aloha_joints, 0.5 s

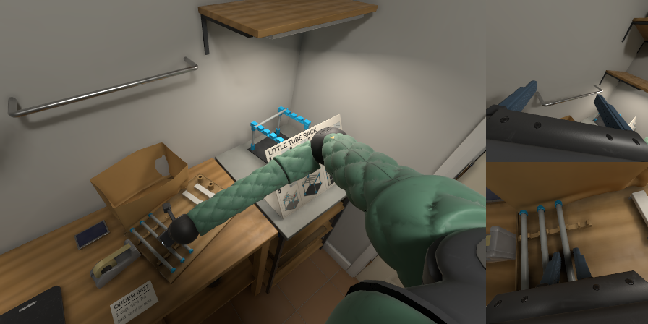R joints 63 28 -109 112 15 -60 80, 619 74 27, 53 32 -79, 51 -86 0, 25. L joints 58 91 -43 143 35 -32 -110, 620 333 680, 91 -40 -7, -39 -92 6, 110. Torso joints 849. Base. Head -22 45. Camera 136 -26 811, 65 -27 -71, -37 -93 1
[1.016, 1.592, -0.744, 2.499, 0.606, -0.562, -1.917, 1.00, 1.105, 0.488, -1.900, 1.961, 0.257, -1.043, 1.402, 0.22, 0.849, 0.000, 0.000, 0.000, -0.381, 0.781]

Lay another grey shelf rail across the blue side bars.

[1.016, 1.592, -0.744, 2.500, 0.605, -0.562, -1.916, 1.00, 1.107, 0.492, -1.899, 1.970, 0.259, -1.049, 1.400, 0.00, 0.849, 0.000, 0.000, 0.000, -0.379, 0.780]
